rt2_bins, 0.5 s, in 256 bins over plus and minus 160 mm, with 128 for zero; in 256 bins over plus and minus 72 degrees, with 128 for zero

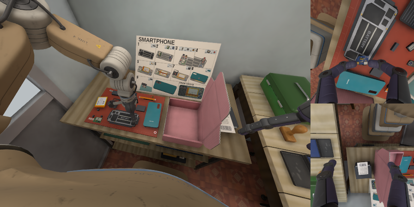R 254 -240 276, 0 0 -100, 0 100 0, 126, tips 0 -74 146, 0 74 147. L 349 199 37, 1 0 -100, 86 50 1, 23, tips 0 20 130, 0 -20 130. Base. Camera 94 18 536, 57 15 -80, 25 -97 0

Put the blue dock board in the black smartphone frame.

0 128 128 128 128 128 128 0 128 128 128 128 128 128 107 121 128 128 128 84 237 128 128 128 128 128 128 128 128 128
